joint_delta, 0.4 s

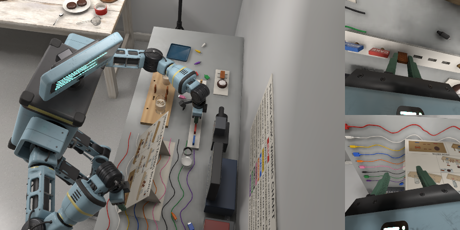R joints 86 76 -38 129 93 -106 34, 390 -366 235, 13 2 -99, -25 97 -1, 72. L joints 103 24 -79 62 76 -89 37, 634 198 60, 0 0 -100, 0 100 0, 26. Torso joints 404. Base. Camera 629 -853 1492, -7 59 -80, 99 15 2

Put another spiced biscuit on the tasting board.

R502500501500501499501500 L525510489515521488507499 B500500500
